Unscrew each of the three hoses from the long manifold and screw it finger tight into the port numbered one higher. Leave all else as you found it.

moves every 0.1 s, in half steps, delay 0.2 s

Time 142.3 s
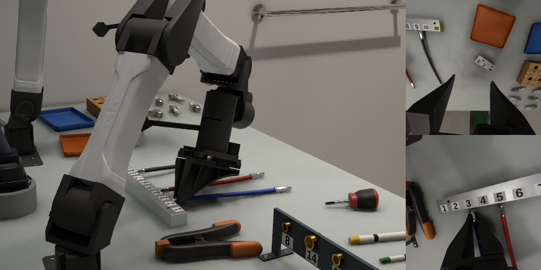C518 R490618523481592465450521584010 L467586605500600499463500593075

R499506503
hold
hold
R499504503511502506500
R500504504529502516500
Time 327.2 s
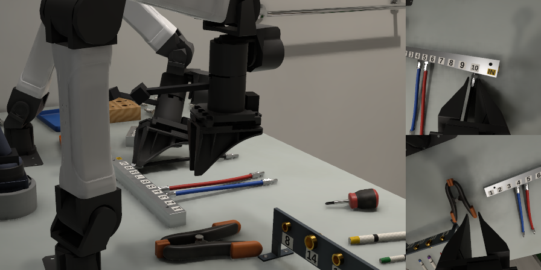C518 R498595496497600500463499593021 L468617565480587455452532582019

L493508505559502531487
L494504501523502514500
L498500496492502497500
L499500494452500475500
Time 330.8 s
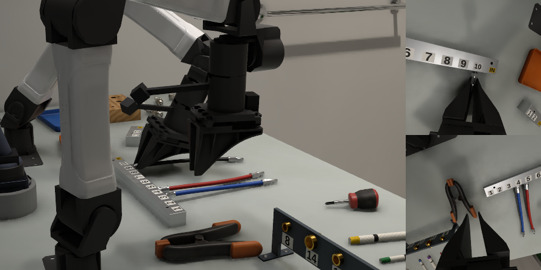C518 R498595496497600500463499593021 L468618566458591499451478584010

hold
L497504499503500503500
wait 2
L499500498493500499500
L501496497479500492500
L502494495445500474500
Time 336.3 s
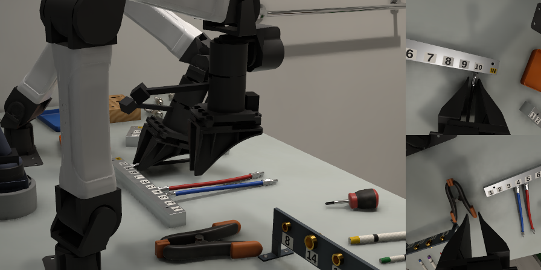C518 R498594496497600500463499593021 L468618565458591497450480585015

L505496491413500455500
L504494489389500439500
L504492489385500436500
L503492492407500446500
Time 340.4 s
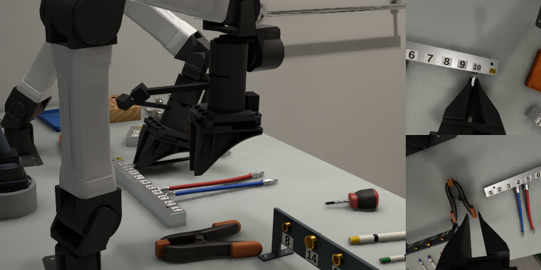C518 R498594496497600500463499593021 L468618565467592479449502586010

L503492497440500463510
L503490497478502483509
L504488498509502501500
L500496500549500523500
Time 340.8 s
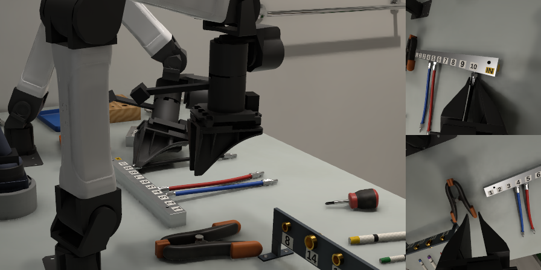C518 R498594496497600500463499593021 L468617565493572431459561568020

L499504503585502542500
L499504503608502554500
L497504503612502558500
L493508505590500548500
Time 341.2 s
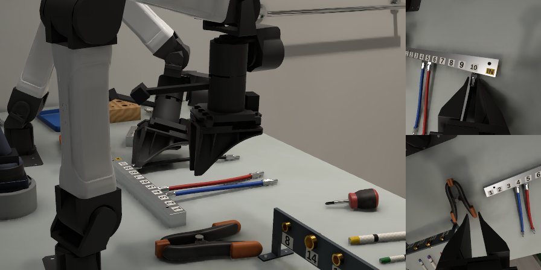C518 R498594496497600500463499593021 L468617565484584448454540579019

L492508506560502533487
L494504502523502514500
L499498498491502495500
L503496497452502475500
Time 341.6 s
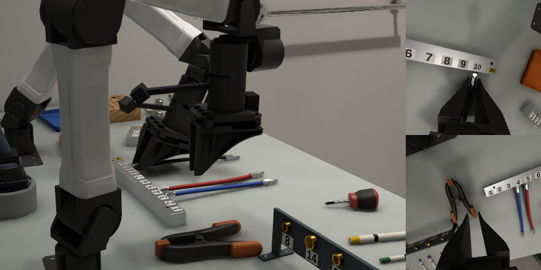C518 R498594496497600500463499593021 L467618566459591496450481585013

L505494496415502454500
L506492493390502441500
L506490493386502438500
L504490494410502447500
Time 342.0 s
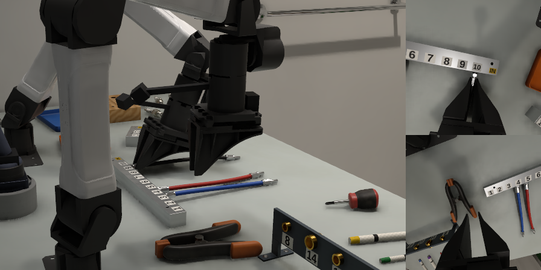C518 R498594496497600500463499593021 L468618565468592478449503586010

L503490497440500463510
L506488498477500482509
L506488498508502499500
L504496498549502523500
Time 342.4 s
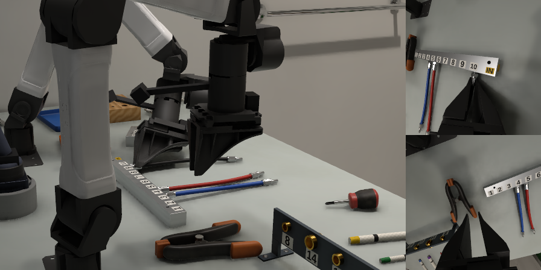C518 R498594496497600500463499593021 L468617565492572432458560568019

L500504500584502542500
L498506501608502554500
L493508503612500558500
L489508505590500548500
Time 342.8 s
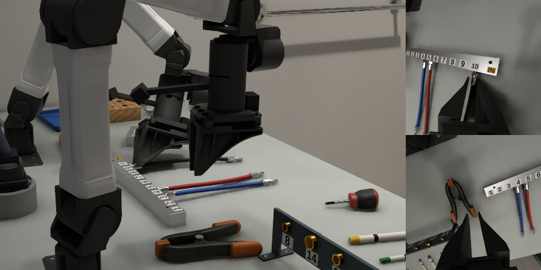C518 R498594496497600500463499593021 L468617565484584448454540579019

L491508504560502533487
L494502501523502514500
L498498496492502497500
L500498496452502475500
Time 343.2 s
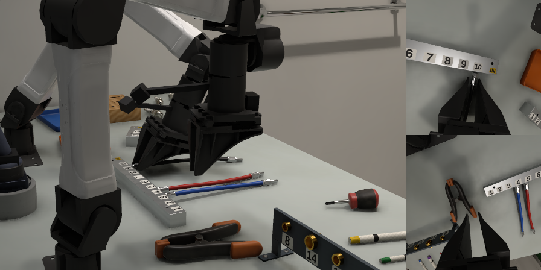C518 R498594496497600500463499593021 L467618565459591496450481585019

L502496495413502455500
L503496492390502441500
L503494492384502437500
L503494492407502446500
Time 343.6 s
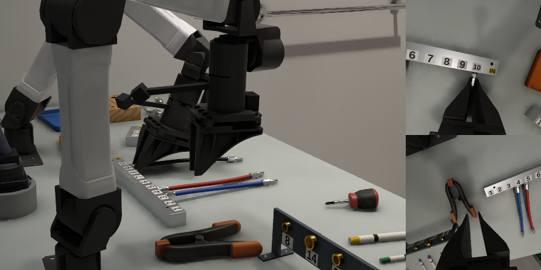C518 R498594496497600500463499593021 L468618565468592478449502586010

L502494495440502463510
L504492494478502483509
L504490494509502501500
L501498497549500523500
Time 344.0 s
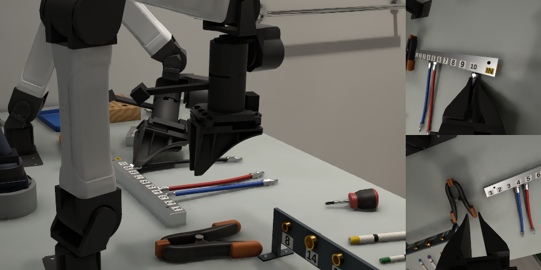C518 R498594496497600500463499593021 L468617565493572431459560568020

L498504501585502542500
L499504503608502554500
L498504505612500558500
L494506507590500548500
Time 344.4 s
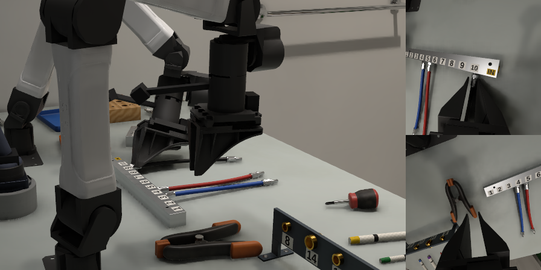C518 R498594496497600500463499593021 L467617564484584448454540579019

L492508506562502532487
L492506501532502519500
hold
hold
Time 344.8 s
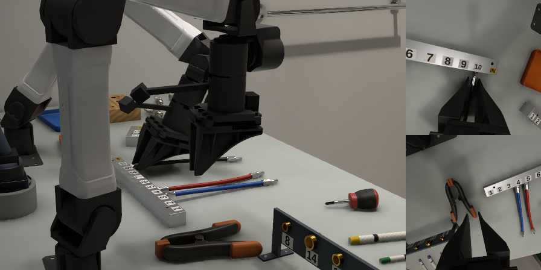C518 R498594496497600500463499593021 L467618565459591497450481585015

hold
hold
L501500497495500498500
L504498498480500489500
L505496496446502471500
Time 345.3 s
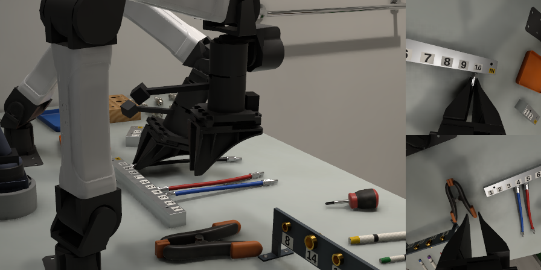C518 R498594496497600500463499593021 L467618565456590501451475584010

L506494493410502454500
L506492493389502439500
L507490495385500436500
L505490496406500444500
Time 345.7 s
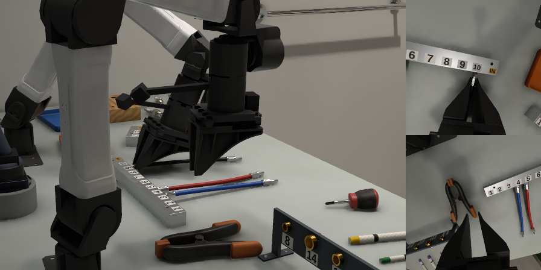C518 R498594496497600500463499593021 L468618565467592478449502586010

L505492496438502461510
L506492498477502482509
L505492496508502499500
L499500498549500523500
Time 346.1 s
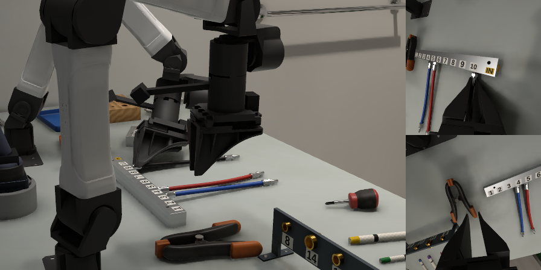C518 R498594496497600500463499593021 L468617565492572431458560568020

L496508500585502542500
L496506502608502554500
L495504504612500558500
L492506506590500548500
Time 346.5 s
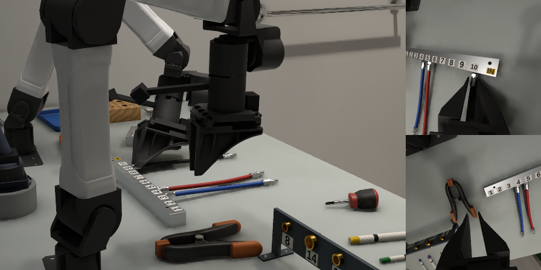C518 R498594496497600500463499593021 L468618564484584448454540579019

L491506504560502533487
L494504501523502514500
L501500497492502497500
L503498497450502476500
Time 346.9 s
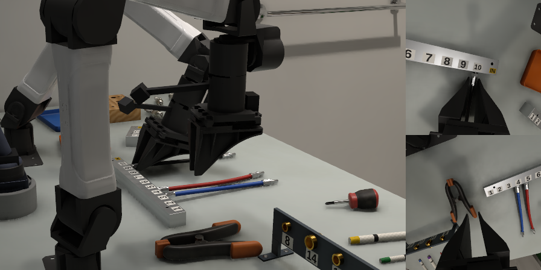C518 R498594496497600500463499593021 L467618565459591497450481585011

L507494495413502455500
L506492493389502439500
L506490493385502436500
L506490493409502446500
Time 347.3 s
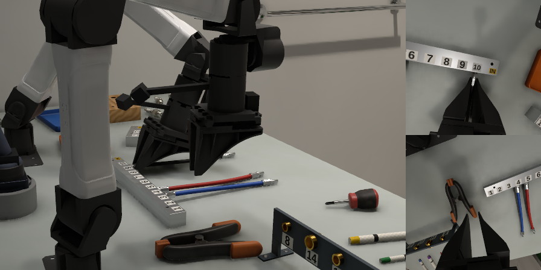C518 R498594496497600500463499593021 L467618565467592478449502586010

L505492496440502463510
L505490496477502482509
L507490495508502499500
L503498497548502521500
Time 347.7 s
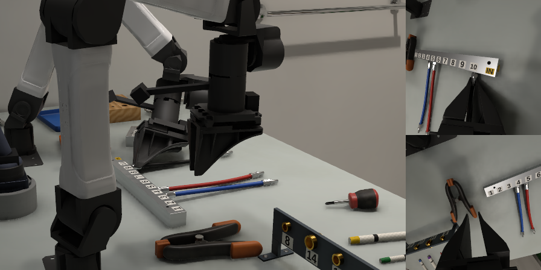C518 R498594496497600500463499593021 L468618565492573432458560568017

L500506500585502542500
L501504502608502554500
R502500499 L497504503612500558500
L492506506590500548500
